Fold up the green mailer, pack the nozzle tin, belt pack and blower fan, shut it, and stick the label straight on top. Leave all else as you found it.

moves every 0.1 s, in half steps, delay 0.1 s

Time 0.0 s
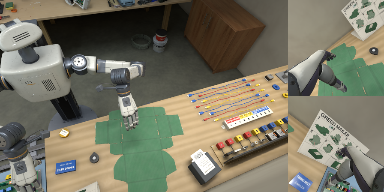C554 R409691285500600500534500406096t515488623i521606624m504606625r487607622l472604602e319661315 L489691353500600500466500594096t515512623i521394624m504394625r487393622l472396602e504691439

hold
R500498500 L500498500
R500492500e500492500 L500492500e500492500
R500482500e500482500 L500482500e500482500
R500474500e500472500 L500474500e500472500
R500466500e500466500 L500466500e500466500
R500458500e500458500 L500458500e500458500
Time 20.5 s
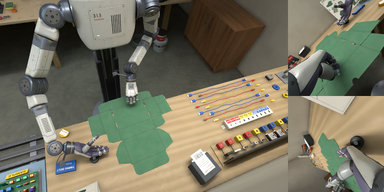C554 R459723331587482546535588469096t515488623i521606624m504606625r487607622l472604602e378671383 L491744413501599486492514599005t515463624i521443625m504442625r488442622l472440609e525678516

L501522497
L500520500
L500514500
R506502501
R535502514
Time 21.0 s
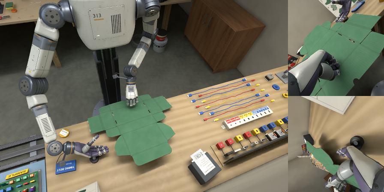C554 R459723331587482546535588469096t515488623i521606624m504606625r487607622l472604602e378671383 L491748412501599486492514599005t515464625i521443625m504443625r488442622l472440609e523679515

R568502528503500501500e514508503 L501502502m500499501
R590500538e519512504
R593500538e525514503 Li500499501
R594502540 L501504502500500500500m500499502
R587500537 L501500502
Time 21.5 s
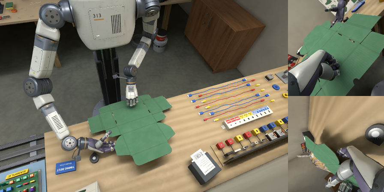C554 R479724339587481546535589470096t515488623i521606624m504606625r487607622l472604602e383674384 L491748412501599486492514599005t515464625i521443625m504443625r488442622l472440609e523679515

R558500525 L498490508493494500500
L495478510487490499500m500499501
L493470500476484496500e433478536
L492468479470480493500m500500499e428486522
L493472467467478493500e434496504
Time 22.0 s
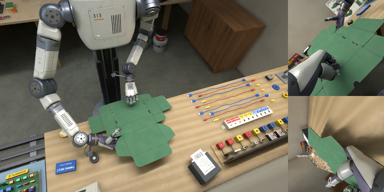C554 R487724342587481545535589470096t515488623i521606624m504606625r487607622l472604602e386675385 L491743412504597475484525596006t515464625i521442626m504442627r488442622l472440609e517677520

Ri501499500 L495478458469478491500e457508485
L493484452468478490500e477520467
L487492449468478490500e494532449
L481498448466478488500e499540434
R500500500 L482504450468478487500e493538429
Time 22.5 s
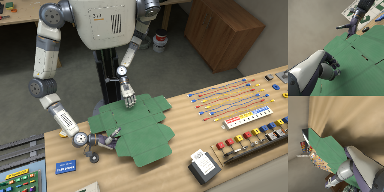C554 R486724342587481545535589470096t515488623i522605624m504606625r487607622l472604602e386675385 L489739399520585450470553579006t515464625i521442626m504443625r488442622l472440609e507681512

Ri500501500 L486516455472480489500
L490530466479486492500
Ri499500500 L494544480485492495500
R499498503497500499500 L499546491492496495500
R497490514486502497500 L504538495
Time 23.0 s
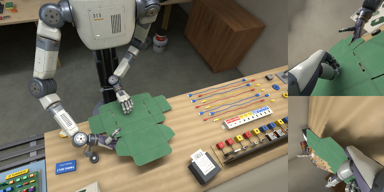C554 R486723342587481546535588469096t515488623i521606624m504606625r487607622l472605602e386675385 L486745392532573439466569564000t514454621i521442626m504443625r488442622l472440609e504687498

R494482528473504495500 Lt502512504
R489474538462504493500i500498500 Lt502518506i500501499
R487472544460504492500i500497501 Lt502522507i500502499
R487474546461506491500i500496501 Lt502524507
R486476549463508490500i500495502 Lt502527508
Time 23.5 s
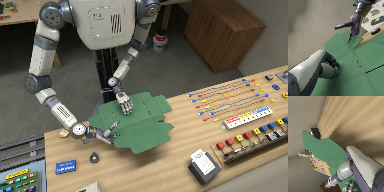C554 R484719349588489547538576447096t515488623i521605624m504606625r487607622l472605602e377676392 L486746392532572439466569564000t515450620i521441626m504442626r488442622l472440609e504688496

R484478550463506490500i500494502 Lt502529508
R485480552461506491500i500495501e461504558 L503516501503500501500t502531507
R487484551460504492500i500495501 Lt502533506
R484488550461502494500 Lt502534506
R484492550461500494500 Lt502536506
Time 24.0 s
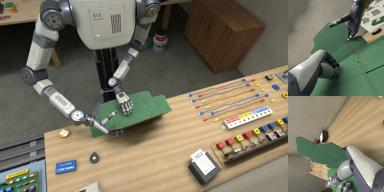C554 R480715362589499545540549423096t515488623i521598626m504606625r487607622l472605602e367678409 L487745391532571438466570563000t515455622i521442625m504442625r488442622l472440609e504688496

R483496551461498494500i500498501 Lt503537505
R483500551461498494500i500497501l501499501 L502518503506500501500t503538505
R483502551461496494500 Lt503540505
R481506552459496495500i500498500 Lt503540504
R479510553460494497500i499500500 Lt503540504
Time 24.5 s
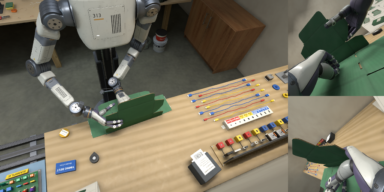C554 R476715373589509546543523413096t515488623i521596627m504606625r487607622l471605602e366680424 L487745391533571438466570563000t515457623i521443625m504442625r488442622l472440609e504688496

R479516556460494497500i500501500l502498501
R480522558460492497500i500506499
R479530556460492497500i501508498l503497502
R479536556462490496500i501508498 Lt504539504
R478544554462490493500
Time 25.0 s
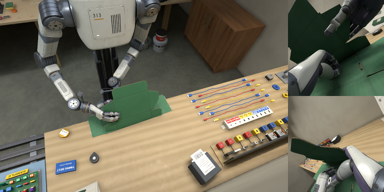C554 R469722387586523545548488413096t515488623i521603625m504606625r488608621l471607601e370682444 L487744391533571438466570563001t515458622i521443625m504442625r488442622l472440609e504688496

R479546549466490491500l503495503 Lt504540504
R487532532479494492500i500501500
hold
R500504500 Lt501526504i500501500m500501500
Lt500503501i500505499m500502499
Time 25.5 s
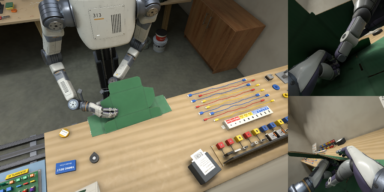C554 R466728394586527544550472418096t515488623i521605624m504606625r488607622l474604602e375683449 L487745391532571438466570563001t516459623i521443625m504443625r488442622l472440609e504688496

Rl499498501 Lt501492497i499509497m500504498
L503520501t501490496i499509496m500505498
R502500496l498499501 Lt499512505i500498501m500498501
R510488482e494500483 Lt500516506i500499500
R517476463 Lt500519507
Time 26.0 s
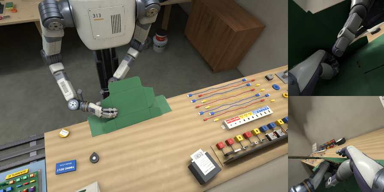C554 R466728393586527544551472419096t515488623i521604625m504606625r488607622l474602604e375683449 L486746391532572439466569564000t515451620i521442626m504445625r488442622l472440609e504688496

R523472443l498502499 Lt500521506
R527476434 Lt500511505i500506500m500505500r500505500l500505500
R528484428l499502499 Lt500507504
R526492429 Lt500506504i500507500m500505500r500506500l500505500
R518500434 Lm500502499l500503500
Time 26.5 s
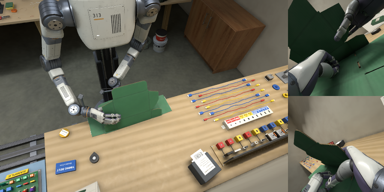C554 R472722379586526544551472418096t515488623i521604625m504606625r488607622l471604602e376685439 L486746391532572439466569564000t515451621i521443627m504446626r488446622l472445609e504688496

R512506440 Lt501498499i499513496m500505498
R502512444500500500500 L504510500t502484492i498521492m501510496
R496514448 L504508500t505472481i497528487m501514493
R487516454 L504500500506500501500t504474485i497526488m501512494r500504500l501504500
R481516455 L506494501507500503500t505479488i498521490m502510495
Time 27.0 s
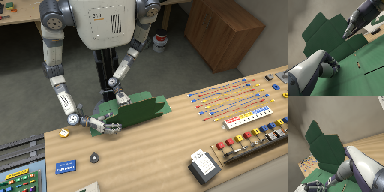C554 R473724365586526545551473419096t515488623i521604625m504606625r488607622l471605602e381688427 L486746391532572439466569564000t513449620i522447626m502449625r487449622l472447609e504688496

R472516459e500496462 L504486502510500505500t505487494i498516493m503507497
R463514460 L503476501513500509500t504493497i498509496m502506498r500498499l500498500
R448512459498498501500 L501468497518500510500t503489495i497511495m501507497e491490527
R438510459 L503466498524500511500t502491496i496509496m501505497r500496500l499496500e501492523
R425506460494496502500 L510470501529502512500t502506502i498498500m500493500r499488502l497488503e516496518
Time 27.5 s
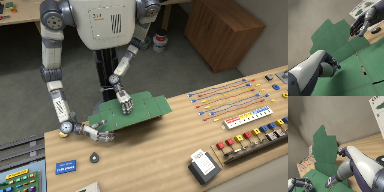C554 R464727355585527545552472419096t515488623i521604625m504606625r488607622l471605602e382687419 L487741391528580447462560571000t514447620i523451625m504449626r487450621l473448609e503686501

R424502470487494501500 L517480508536504515500t501534506i499476503m499470503r499470503l497476503e534498512
R438496485474492500500 L519484512537506517500t500547504i500460501m499461500r499461500l501468500e548504501
R459492502465492501500 L517484513540506518500m500467499r501470498l502472496e558508487
R474490514460492500500 L517486513540506518500t499528498i499477498m501483497l502483496e566512473
R478490518460490500500 L516488511541508517500t500513499r501495499l501491497e555512468
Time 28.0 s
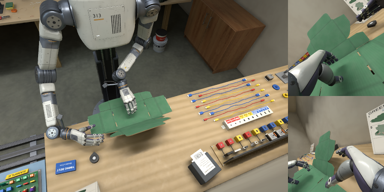C554 R449727351582537543556456430096t515488623i521604625m504606625r488607622l471605602e376684414 L491736395513596476459527587067t514492625i522410627m503410626r487409622l472412610e514687501

R481490519460490500500 L516488511541508517500t501506500i499497499e537510469
R480490517460490500500 L516488511541506517500i499500499e521508470
R483492518460490500500 L517488513540506518500
R485492517461490498500 L519488512540508518500
R488492515461490498500 L519490512538510516500
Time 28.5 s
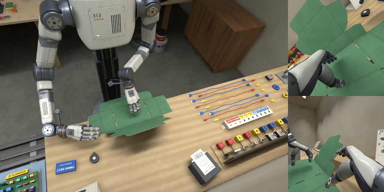C554 R445725355579549535561437452096t515488623i521604625m504606625r488607622l471605602e373683416 L494734398500600506463494593076t515499624i521408625m504407625r487407622l472406608e520689495

R491494513460490500500 L521490510536516515500
R495494510460490500500 L521494510531522516500
R497494507460490500500 L524496508526530514500
R502496506460490500500 L524500508515536512500
R505498504460490500500 L524502508506540510500
